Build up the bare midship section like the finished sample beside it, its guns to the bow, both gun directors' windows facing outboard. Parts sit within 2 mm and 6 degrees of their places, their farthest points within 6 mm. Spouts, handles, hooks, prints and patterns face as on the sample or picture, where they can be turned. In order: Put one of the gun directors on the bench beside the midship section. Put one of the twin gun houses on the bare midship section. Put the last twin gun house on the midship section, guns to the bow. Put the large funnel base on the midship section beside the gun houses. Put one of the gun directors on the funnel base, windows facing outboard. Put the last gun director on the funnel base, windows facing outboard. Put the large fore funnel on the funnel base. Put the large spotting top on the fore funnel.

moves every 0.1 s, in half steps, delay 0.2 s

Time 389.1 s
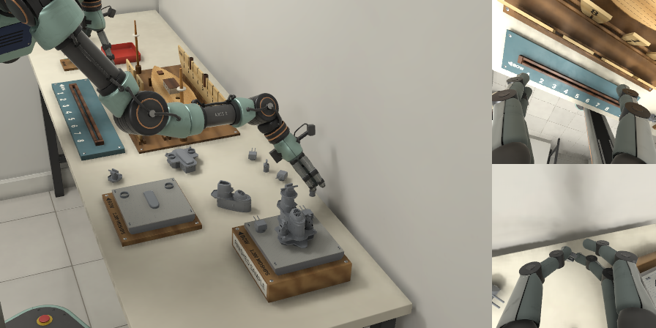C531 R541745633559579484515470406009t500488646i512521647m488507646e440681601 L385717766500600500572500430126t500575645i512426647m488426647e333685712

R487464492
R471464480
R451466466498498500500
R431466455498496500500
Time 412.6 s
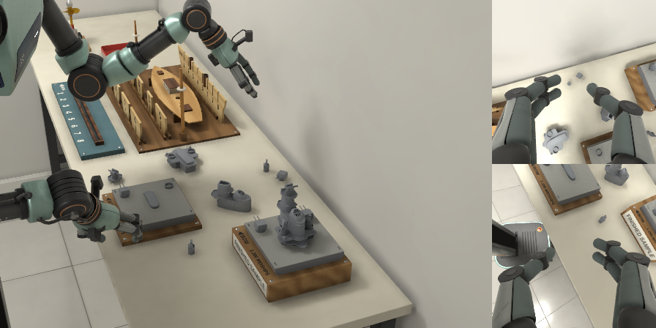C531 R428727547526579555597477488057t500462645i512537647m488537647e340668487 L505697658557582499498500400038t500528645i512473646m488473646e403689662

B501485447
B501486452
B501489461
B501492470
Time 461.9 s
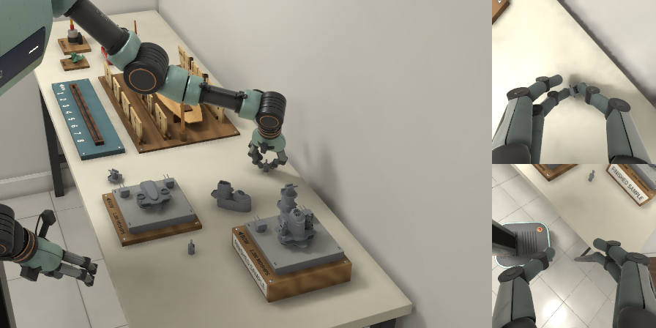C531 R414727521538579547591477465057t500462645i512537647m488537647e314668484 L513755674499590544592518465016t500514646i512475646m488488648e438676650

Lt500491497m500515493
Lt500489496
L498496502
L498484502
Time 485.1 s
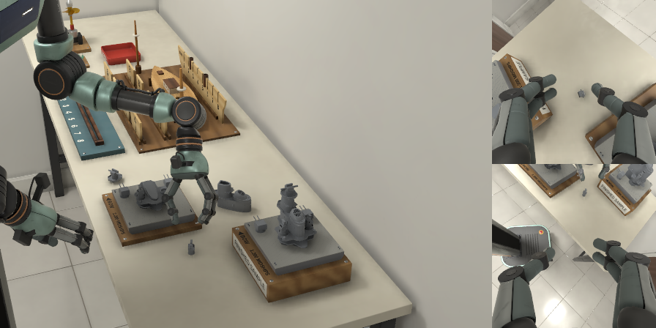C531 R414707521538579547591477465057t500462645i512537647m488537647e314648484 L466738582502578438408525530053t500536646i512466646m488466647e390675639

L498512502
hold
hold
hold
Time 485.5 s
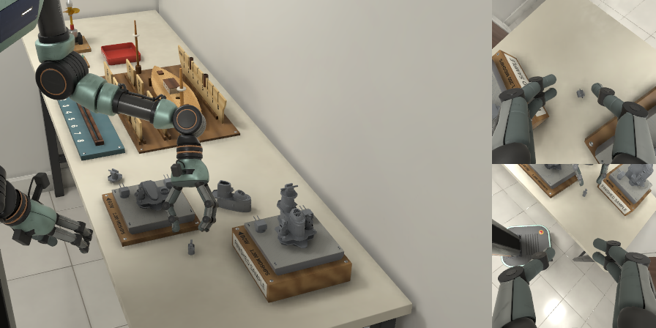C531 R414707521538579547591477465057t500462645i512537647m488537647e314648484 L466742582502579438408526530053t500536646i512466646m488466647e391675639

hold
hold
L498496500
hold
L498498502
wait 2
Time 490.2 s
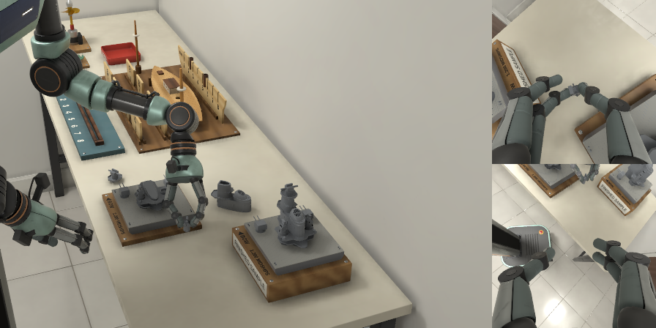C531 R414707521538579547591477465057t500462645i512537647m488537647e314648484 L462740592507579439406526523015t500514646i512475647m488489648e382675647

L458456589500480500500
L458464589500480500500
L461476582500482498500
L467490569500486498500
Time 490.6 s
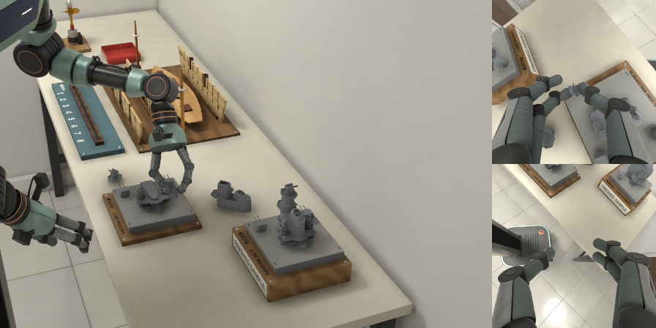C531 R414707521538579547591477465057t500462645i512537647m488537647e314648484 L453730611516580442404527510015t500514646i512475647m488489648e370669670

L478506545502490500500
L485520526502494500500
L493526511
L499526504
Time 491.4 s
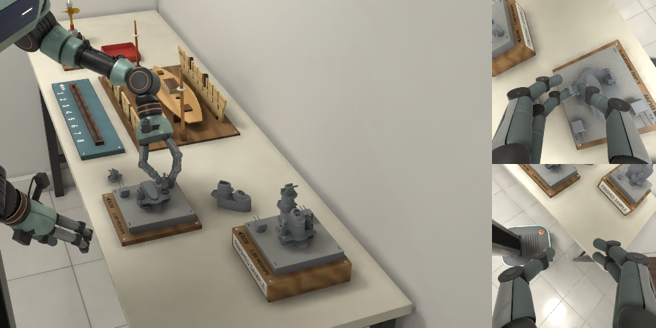C531 R414707521538579547591477465057t500462645i512537647m488537647e314648484 L448736622522580444404528502015t500514646i512475647m488489648e365663680

hold
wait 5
L500500500500498500500
L498504500
L498508500
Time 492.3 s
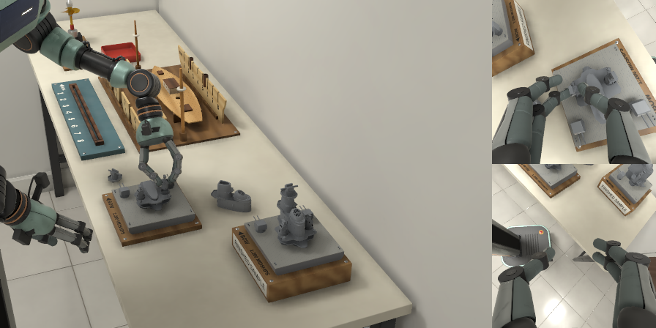C531 R414707521538579547591477465057t500462645i512537647m488537647e314648484 L448736622522580444404528502015t500514646i512475647m488489648e365663680

L498508500
L500506500
L500504500
L500502500
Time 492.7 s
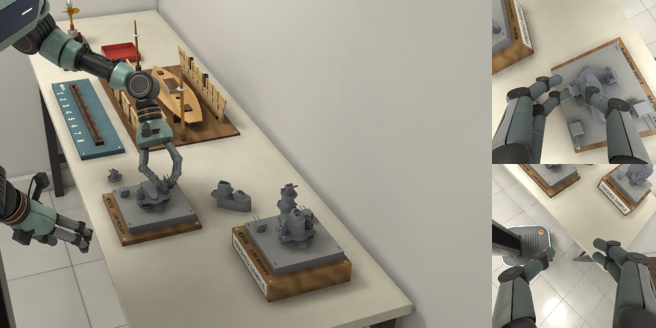C531 R414707521538579547591477465057t500462645i512537647m488537647e314648484 L448738622522580444404528501015t500514646i512475647m488489648e364663679

L498502500
L498502500
L500502500
L500502500
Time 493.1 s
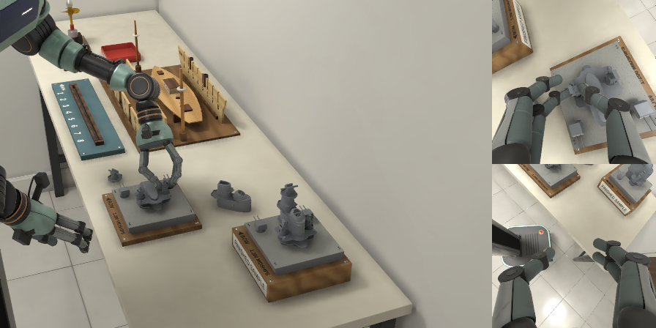C531 R414707521538579547591477465057t500462645i512537647m488537647e314648484 L448738622522580444404528501015t500514646i512475647m488489648e364664678

L500504500
L500500500
hold
hold
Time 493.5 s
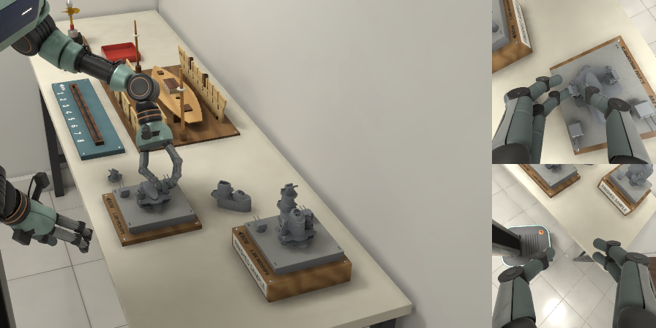C531 R414707521538579547591477465057t500462645i512537647m488537647e314648484 L448739622522580444404528501015t500513646i512475647m488489648e365664678

hold
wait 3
L498498502498498498500
L496500503493498495500
L498502502491500495500
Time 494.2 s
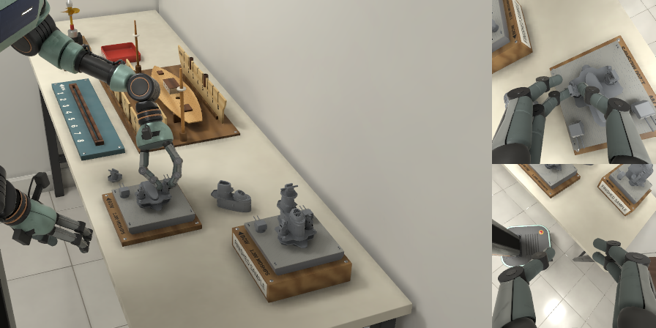C531 R414707521538579547591477465057t500462645i512537647m488537647e314648484 L448739622522580444404528501015t500513646i512475647m488489648e365664678

L498502502496500499500
hold
L498504500
L498506500
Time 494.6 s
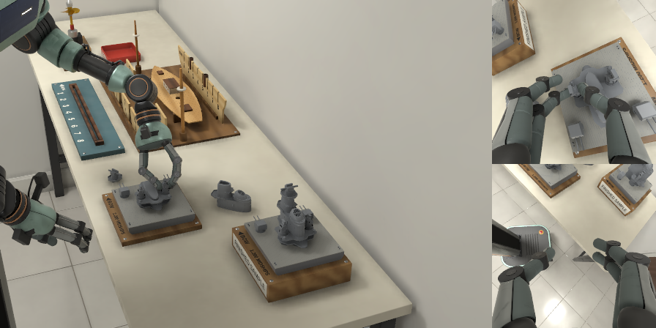C531 R414707521538579547591477465057t500462645i512537647m488537647e314648484 L448739623525577441405530499015t500513646i512475647m488489648e364663679

L500506500
L500506500
L498506500
L498506500
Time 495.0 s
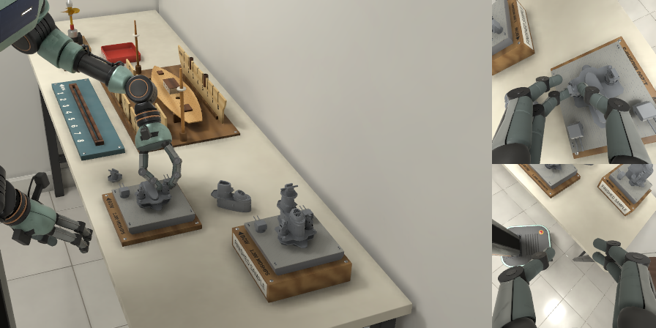C531 R414707521538579547591477465057t500462645i512537647m488537647e314648484 L448740623525577441405530499014t500513646i512475647m488488648e364663679

L500506500
hold
L500500500t500499500m500503499
Lm500504498
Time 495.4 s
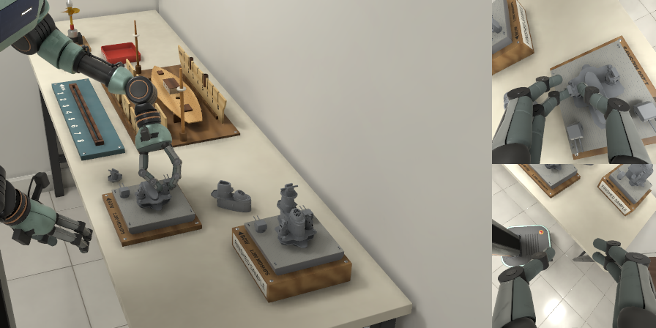C531 R414707521538579547591477465057t500462645i512537647m488537647e314648484 L448740623525577441405530499014t500513646i512475647m488488648e364663679

L500500500m500506496
Lt500497498m500509495
Lt500496498m500511495
Lt500495497m500513495
Lt500500499m500505498
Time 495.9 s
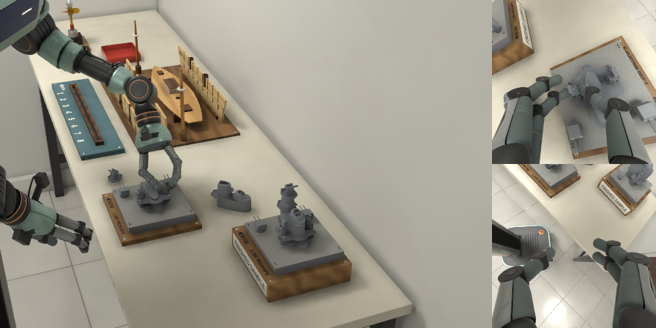C531 R414707521538579547591477465057t500462645i512537647m488537647e314648484 L448740623525577441405530499016t500514646i512475647m488488647e364663679

Lt500509500m500491500
Lt500513500m500491499
Lt500514500
Lm500496500
Lt500508503m500501501
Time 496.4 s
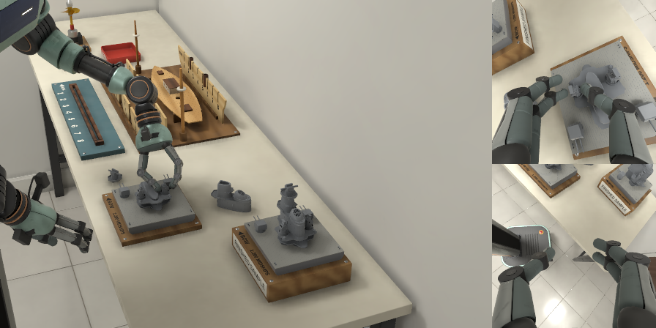C531 R414707521538579547591477465057t500462645i512537647m488537647e314648484 L448740622525577441405530499025t500520644i512475647m488481646e364663679

Lt500504504
Lt500501505m500503501
Lm500502500
L496504501
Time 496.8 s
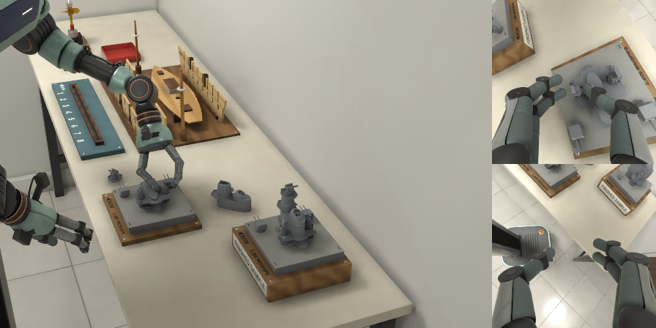C531 R414707521538579547591477465057t500462645i512537647m488537647e314648484 L448740623525577441405530499025t500520646i512475647m488482647e364663679

hold
Lt500504501
hold
Lt500503500i500504500
L498492500t500510498i500499500m500491500
L498474500t500521497i500491500m500483500
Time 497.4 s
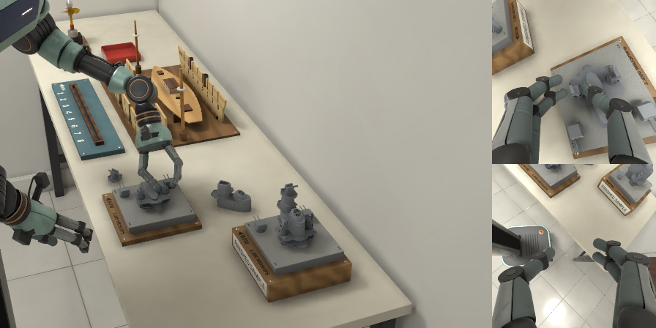C531 R414707521538579547591477465057t500462645i512537647m488537647e314648484 L448740623525577441405530499022t500518647i512475647m488483647e364663679

L500454500500498500500t500522497
L504442501500494502500t500511499
L515446504498486502500t500501501m500496500
L523464507499478504500
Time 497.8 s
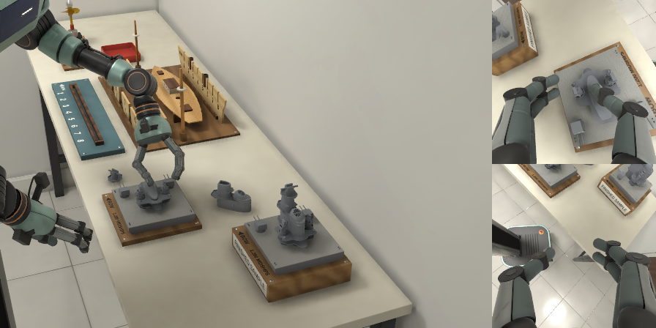C531 R414707521538579547591477465057t500462645i512537647m488537647e314648484 L448733623525577441404529498051t500537644i512468647m488469647e364661682

L529476508497472506500
L536482509497466508500
L536486509497464508500
L536488509497464508500
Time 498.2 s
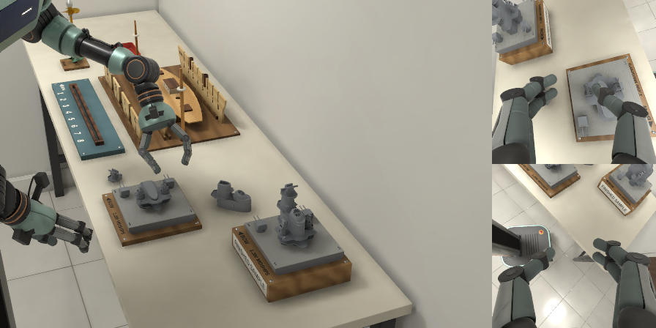C531 R414707521538579547591477465057t500462645i512537647m488537647e314648484 L455725625533578446406524478052t500535646i512466647m488466647e365659687

L534490509495466507500
L534492509495466507500
L534496509495464507500
L534498509495464507500
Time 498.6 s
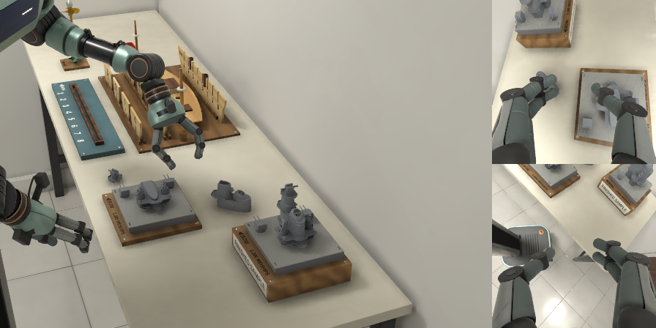C531 R414707521538579547591477465057t500462645i512537647m488537647e314648484 L463723627541578454414518452052t500535646i512466647m488466647e367661685

L534498509495466507500
L534500509493464505500
L536502509493464505500
L534504509493466505500
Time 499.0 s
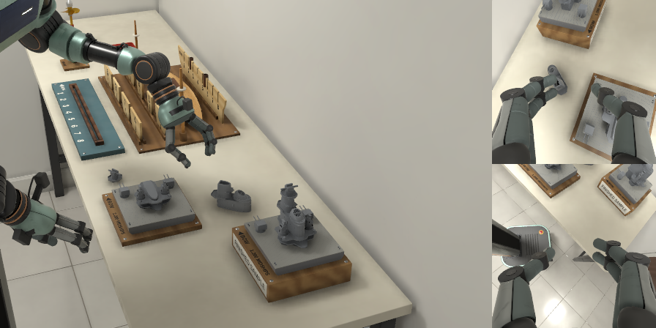C531 R414707521538579547591477465057t500462645i512537647m488537647e314648484 L471723629549579462429511430052t500535646i512466647m488466647e369664680

L534506509493466505500
L536510509492464503500
L533512507494466503500
L529516508494470503500
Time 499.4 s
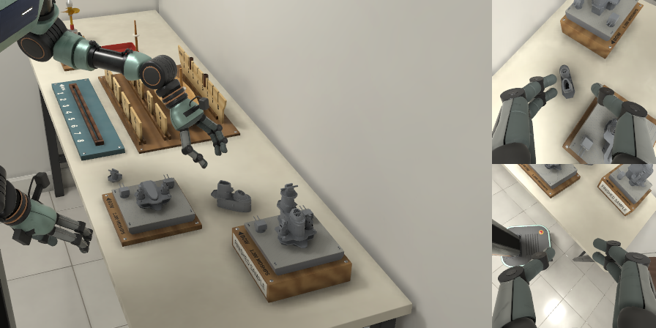C531 R414707521538579547591477465057t500462645i512537647m488537647e314648484 L479725631555579471449504414052t500535646i512466647m488466647e373668674

L519524505496480501500
L510532503498488500500
L502534502
L500528502
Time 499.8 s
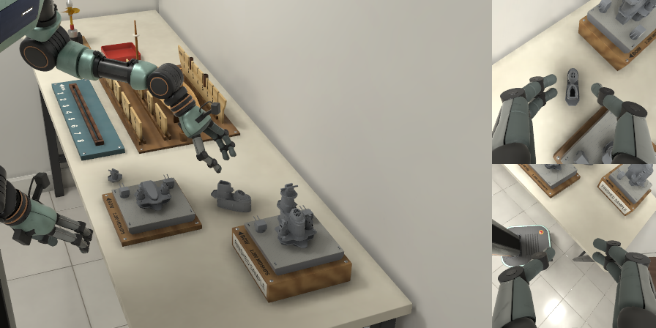C531 R414707521538579547591477465057t500462645i512537647m488537647e314648484 L484730632558579478464500407052t500535646i512466647m488466647e375671668

L498518502
hold
hold
L498500500t500499500i500501500m500501500
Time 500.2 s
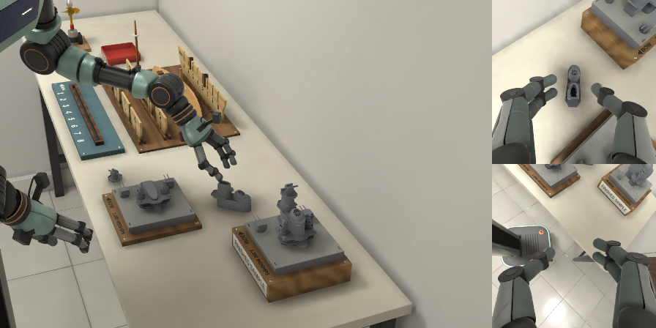C531 R414707521538579547591477465057t500462645i512537647m488537647e314648484 L484735632558579479465501406052t500535646i512466647m488466647e375671666

L496514501t500497499i500503499m500502499
L496532503t500493499i500505499m500505499
L496548503t500498500i500502500m500502500
L498554500t500501500i500499500m500500501
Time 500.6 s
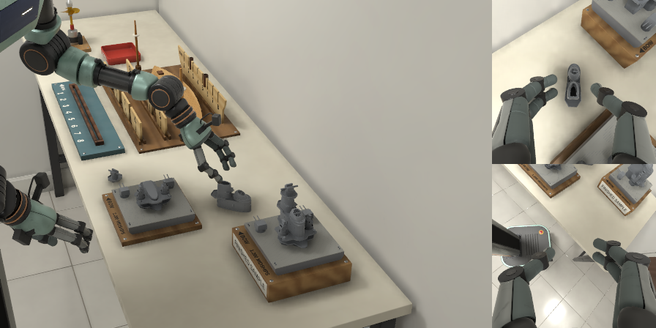C531 R414707521538579547591477465057t500462645i512537647m488537647e314648484 L483738632558579479465501407047t500533645i512468646m488468646e376671665

L500544500
L500528500i500499500m500499500
L498512502
L498502502
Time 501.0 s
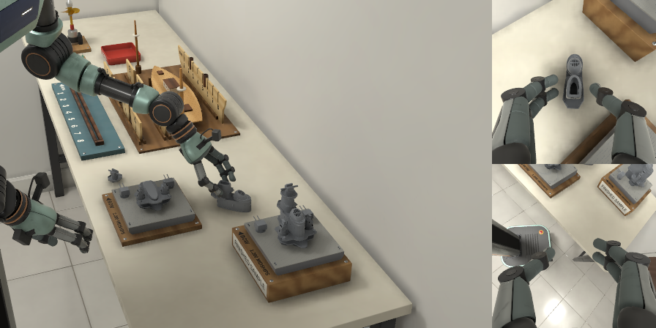C531 R414707521538579547591477465057t500462645i512537647m488537647e314648484 L483748632558579479465501406048t500533645i512468646m488468647e378673662

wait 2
Lt500496500i500505500m500505500
hold
Lt500495500m500505500
Lt500496500i500505500m500505500
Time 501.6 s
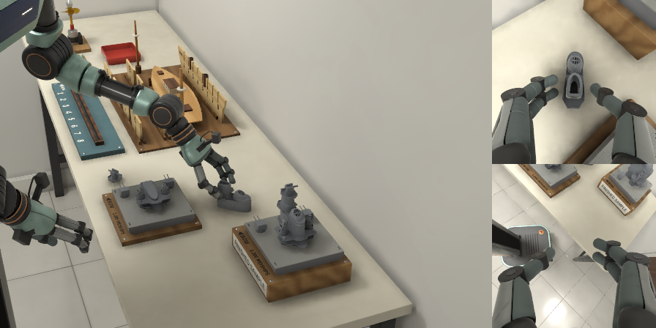C531 R414707521538579547591477465057t500462645i512537647m488537647e314648484 L483748632558579479465501406045t500532645i512470646m488470647e378673662

Lt500496500i500504500m500505500
Lt500496500i500504500m500505500
Lt500496500i500504500m500505500
Lt500496500i500504500m500505500
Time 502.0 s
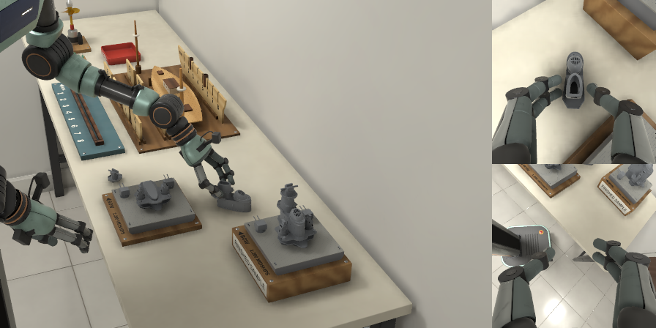C531 R414707521538579547591477465057t500462645i512537647m488537647e314648484 L483748632558579479465501406035t500527645i512475646m488476647e378673662

Lt500496500i500504500m500505500
Lt500496500i500504500m500505500
Lt500496500i500504500m500505500
Lt500499500i500504500m500502500
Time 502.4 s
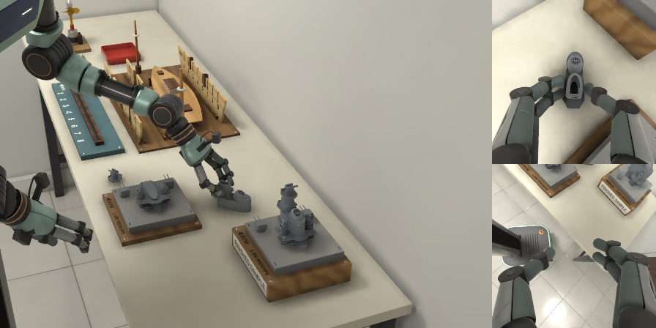C531 R414707521538579547591477465057t500462645i512537647m488537647e314648484 L483748632558579479465501406025t500522645i512479646m488481647e378673662

Lt500501500i500504500m500500499
Li500504500m500500499
Li500504500
Li500505500
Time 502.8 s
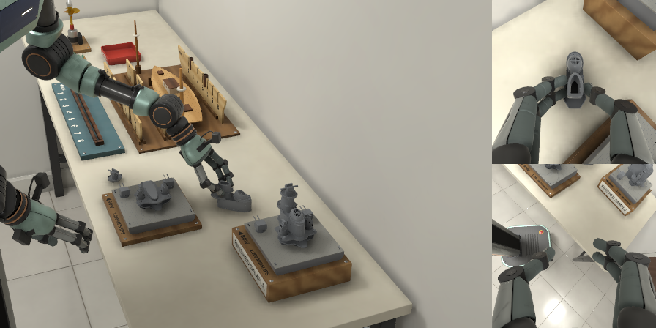C531 R414707521538579547591477465057t500462645i512537647m488537647e314648484 L483748632558579479465501406022t500522646i512484646m488482647e378673662

Lt500494498i500503499m500504499
Lt500485495i500509496m500510497
Lt500483494i500510495m500511496
Lt500482493i500512494m500513495
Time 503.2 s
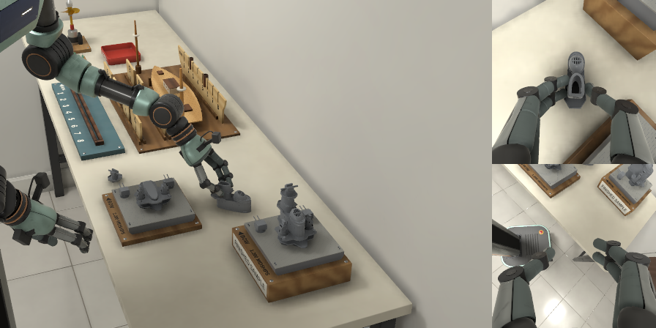C531 R414707521538579547591477465057t500462645i512537647m488537647e314648484 L483748632558579479465501406021t500522645i512486647m488483646e378673662

L498492500t500482492i500513494m500515494
L498478500t500481492i500514494m500516494
L500468500i500515494
L498464500m500517493
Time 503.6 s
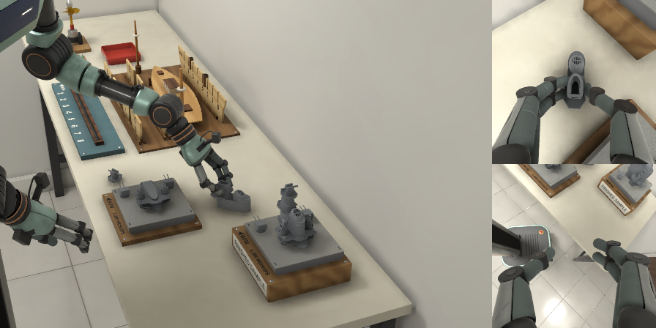C531 R414707521538579547591477465057t500462645i512537647m488537647e314648484 L483748632558579479465501406019t500520645i512486646m488483646e377673662

L498472502t500480492i500516494m500518493
L498486502
Li500517493m500519492
L500498500t500479491
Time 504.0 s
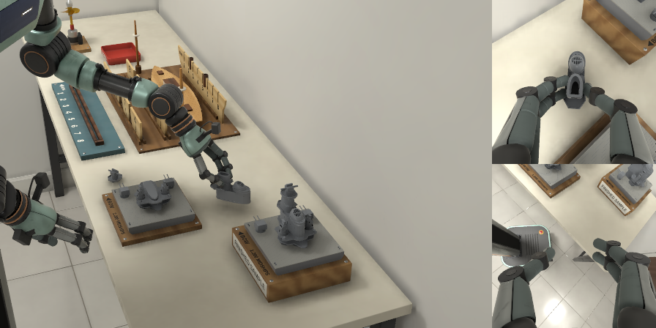C531 R414707521538579547591477465057t500462645i512537647m488537647e314648484 L483741633558579479465501406018t500520644i512486646m488483646e376672664

Li500518492m500520492
L494490501500502500500t500478491
L482476501500508500500t500478490i500519491m500521491
L466460501500518500500t500477490
L447442499502526500500i500520491m500522490
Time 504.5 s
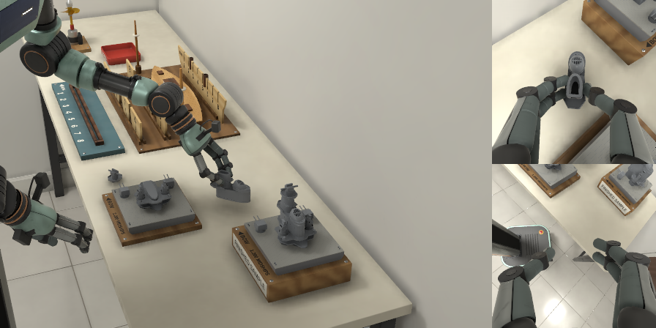C531 R414707521538579547591477465057t500462645i512537647m488537647e314648484 L482739632557579478463501407018t500519644i512486646m488483647e374671666

L436436501502532500500
L429440500502536500500t500476489m500523490
L427450500502538500500
L425460498502538500500
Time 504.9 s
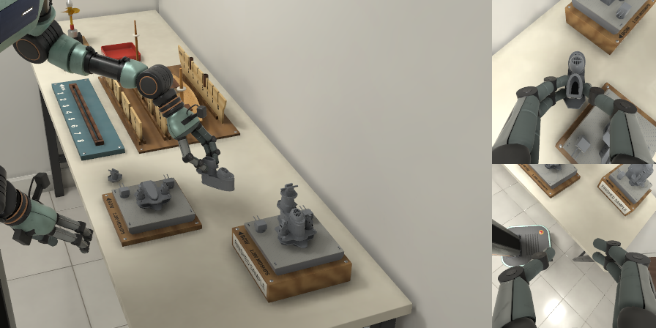C531 R414707521538579547591477465057t500462645i512537647m488537647e314648484 L471727632552579468445502416018t500519644i512486646m488483647e367663681

L427470498502538500500
L429480498504538499500
L427490498504538499500
L427504498502538500500
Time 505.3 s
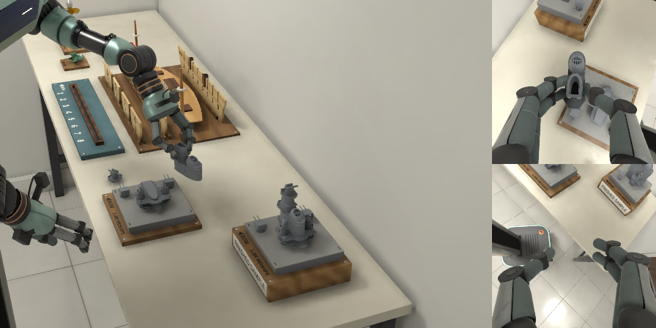C531 R414707522538579547591477465057t500462645i512537647m488537647e314648484 L454719632541580456424504436018t500519644i512486646m488483647e364650696

L437518499502534500500
L457530498502522500500
L476534499500512500500
L490530499500506500500
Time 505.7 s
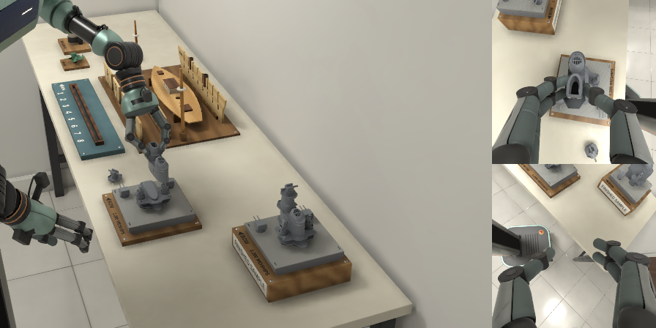C531 R414707522538579547591477465057t500462645i512537647m488537647e314648484 L441721631530581450411506456018t500519644i512486646m488483647e361644701

L498524500
L500520500
L500514500
hold
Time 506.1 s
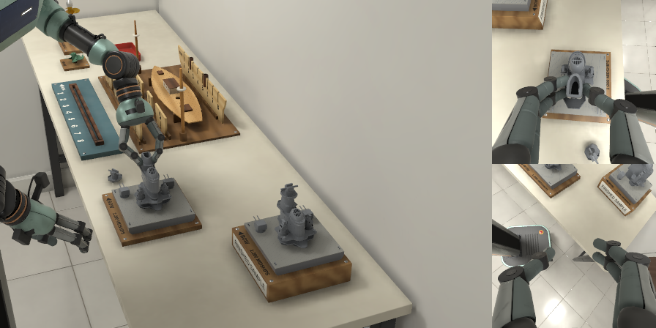C531 R414707521538579547591477465057t500462645i512537647m488537647e314648484 L438727631527581448408506461018t500519644i512486646m488483647e358648696

hold
hold
L498500500
L498504500502500500500t500477490m500524489
L498506500
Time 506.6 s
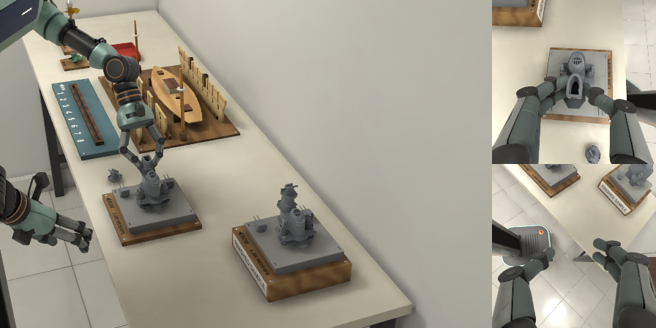C531 R414707521538579547591477465057t500462645i512537647m488537647e314648484 L438729631527581448408506461018t500519644i512486646m488483647e357649694

L498506500
L500508500
L500508500502500500500
L500506498
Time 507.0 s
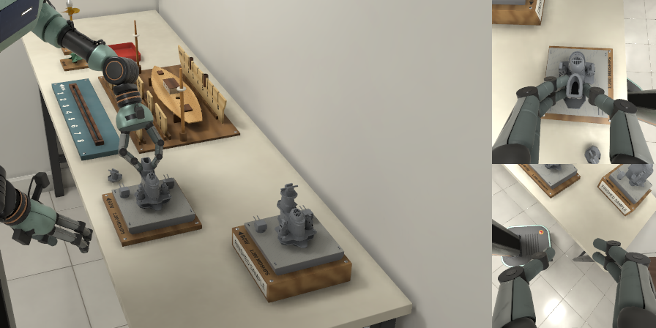C531 R414707521538579547591477465057t500462645i512537647m488537647e314648484 L437731631527582449408506461018t500519644i512486646m488483647e356651692

L500508498
L500510500
L500510500
L500510500
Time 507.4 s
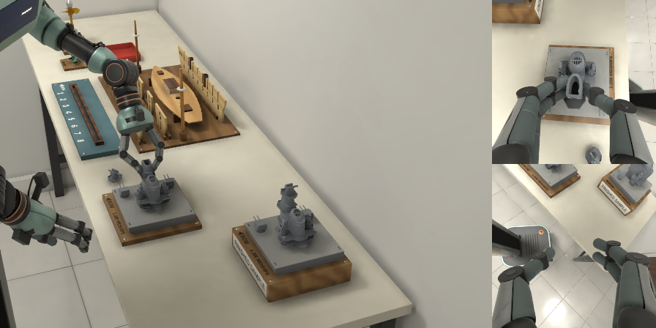C531 R414707522538579547591477465057t500462645i512537647m488537647e314648484 L437732631528582450408507461018t500519644i512486646m488483646e356652691

L500512500
L500512498
L502500500500500500500
hold
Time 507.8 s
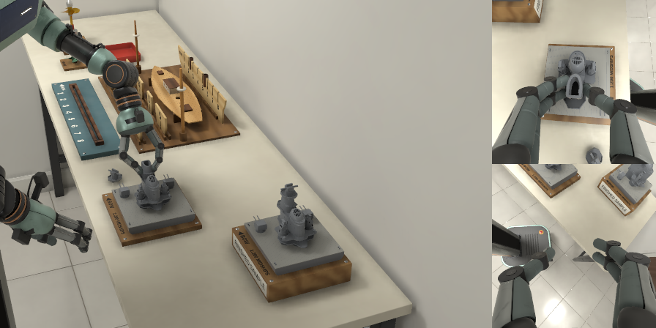C531 R414707522538579547591477465057t500462645i512537647m488537647e314648484 L437733631528582450408507461018t500519644i512486646m488483646e356652690

L502500498
hold
hold
hold
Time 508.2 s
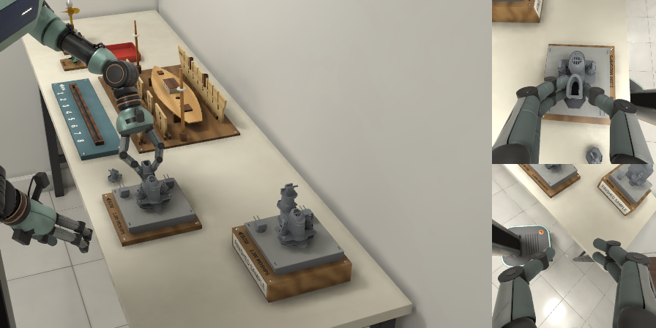C531 R414707522538579547591477465057t500462645i512537647m488537647e314648484 L437733631528582449408507461017t500519644i512486646m488484646e356652691

L500500498500498502500t500485494i500511495m500513494
Lt500516500i500490500m500489500
Lt500515499i500492498m500491498
Lt500515499i500492498
L500500498t500509500i500489500m500488500
